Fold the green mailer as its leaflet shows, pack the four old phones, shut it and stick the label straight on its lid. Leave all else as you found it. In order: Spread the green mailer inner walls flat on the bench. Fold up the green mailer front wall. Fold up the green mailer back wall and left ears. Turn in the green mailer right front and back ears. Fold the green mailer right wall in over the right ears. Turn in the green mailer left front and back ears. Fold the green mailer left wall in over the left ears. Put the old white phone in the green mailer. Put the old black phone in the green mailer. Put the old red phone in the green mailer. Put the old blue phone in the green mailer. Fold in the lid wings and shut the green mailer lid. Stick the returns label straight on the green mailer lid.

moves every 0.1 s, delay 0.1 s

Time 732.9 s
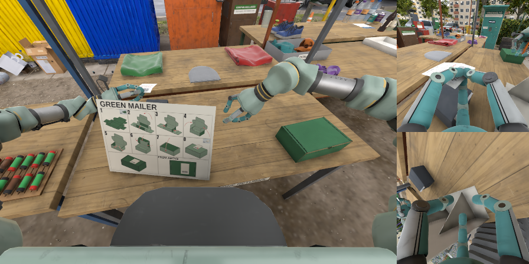C550 R531600354450584520530538413042t500471646i525515647m475514647e617549300 L436591388585504552545445430000t500508646i506497646m493496647e376557294 E500550

L498444503
L499443499
L500442499
L501442499
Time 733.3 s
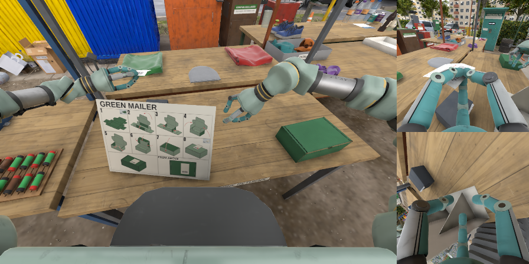C550 R531600354450584520530538413042t500471646i525515647m475514647e617549300 L434570391585503552545445430000t500508646i506497646m493496647e375544292 E500550

L501445499
L501461498
hold
hold
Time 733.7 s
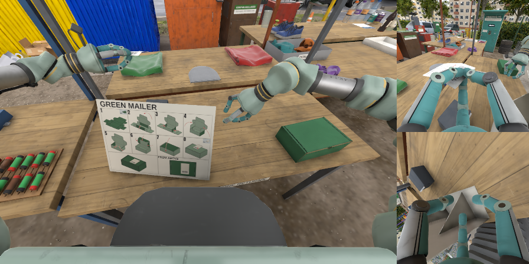C550 R531600354450584520530538413042t500471646i525515647m475514647e617549300 L434554391585504552545445430000t500508646i506497646m493496647e374537291 E500550

hold
hold
hold
B500499501
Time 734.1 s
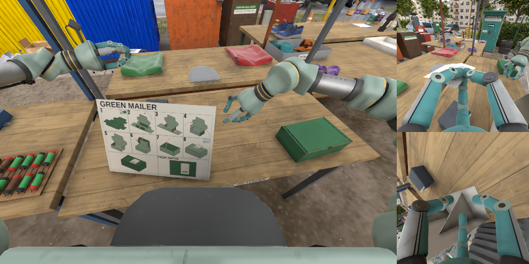C550 R531600354450584520530538413042t500471646i525515647m475514647e617549300 L434553391585504552545445430000t500508646i506497646m493496647e375537291 E500550

B498494502
B496488505
B494481508
B492475510
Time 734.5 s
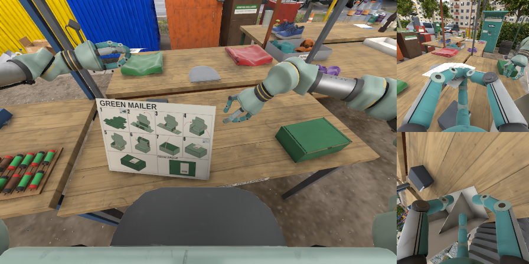C550 R532600354450584519530538413042t500471646i525515647m475514647e619549299 L435554390585503552545445430000t500508646i506497646m493496647e377537289 E500550

B490468513
B488463515
B487457518
B485452520
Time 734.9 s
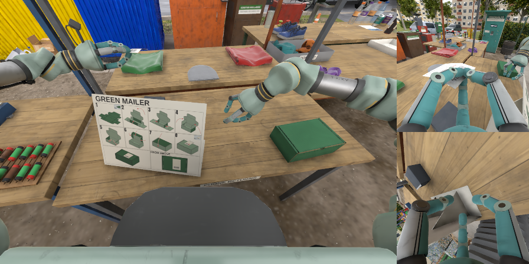C550 R532600354450584520530538413042t500471646i525515647m475514647e618549299 L435553390585503552545445430000t500508646i506497646m493496647e375537291 E500550

B484447522
B483443523
B482439525
L502498499 B480436526
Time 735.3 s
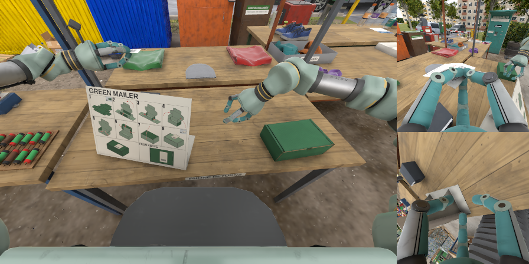C550 R532600354450584520530538413042t500471646i525515647m475514647e618549299 L435553390585503552545445430000t500508646i506497646m493496647e375537291 E500550

B479433528
B479430529
B479428530
B479427529
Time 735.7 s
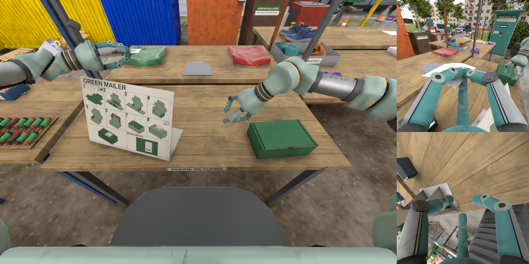C550 R531600354450584520530538413042t500471646i525515647m475514647e618549300 L435553391585503552545445430000t500508646i506497646m493496647e375537291 E500550

B478427529
B478427530
B479428530
B479429529
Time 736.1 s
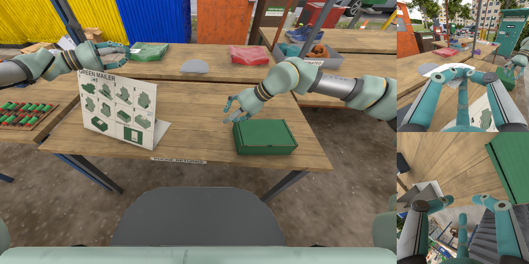C550 R531600354450584520530538413042t500471646i525515647m475514647e617549300 L434553391585504552545445430000t500508646i506497646m493496647e374537291 E500550

B479431528
B480433528
B481436527
B482440525
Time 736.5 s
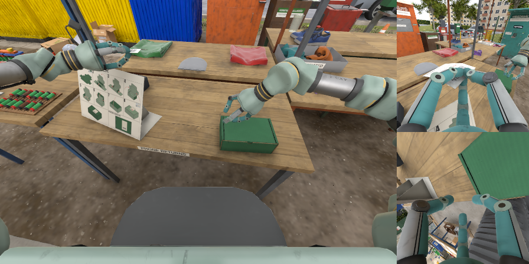C550 R531600354450584520530538413042t500471646i525515647m475514647e619549300 L434553391585503552545445430000t500508646i506497646m493496647e377537289 E500550

B483445523
B485449521
B486454519
B487459517
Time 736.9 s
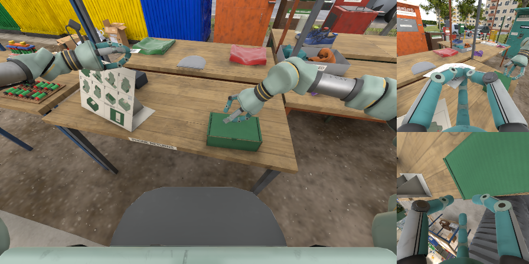C550 R531600354450584520530538413042t500471646i525515647m475514647e616549300 L434553391585504552545445430000t500508646i506497646m493496647e374537291 E500550

B489465514
B491470512
B493477509
B494483507
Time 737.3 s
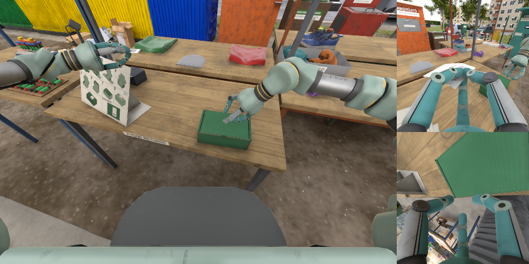C550 R531600354450584520530538413042t500471646i525515647m475514647e616549300 L434553391585504552545445430000t500508646i506497646m493496647e374537291 E500550

B496490504
hold
hold
hold
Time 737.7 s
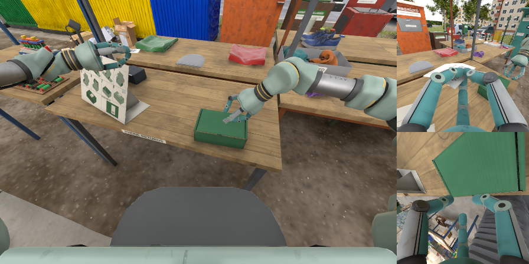C550 R531600354450584520530538413042t500471646i525515647m475514647e616549300 L434553391585504552545445430000t500508646i506497646m493496647e374537291 E500550

hold
hold
hold
R517499502 L524508492498501500500
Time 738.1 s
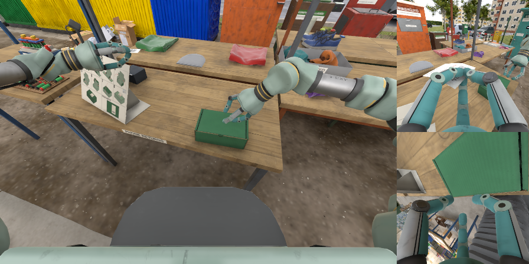C550 R531600354450584520530538413042t500471646i525515647m475514647e617549299 L435553391585503552545445430000t500508646i506497646m493496647e375537291 E500550

R531499507500501500500 L545518486496502501500
R542499514499503499500 L563526481494503501500
R541499520499505497500 L566526480494503501500
R533499528498509495500 L566527480494504501500
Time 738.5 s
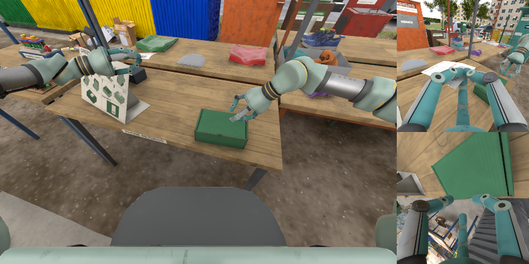C550 R540600356450585520529538412042t500471646i525515647m475514647e621549296 L447558387586506550544443431000t500508646i506497646m493496647e375537292 E500550

R522500535497513492500 L564527480494504501500
R507501536496517490500 L563527481494504501500
R497501533496519489500 L562527481494503501500
R492502525496520489500 L560527481495503501500
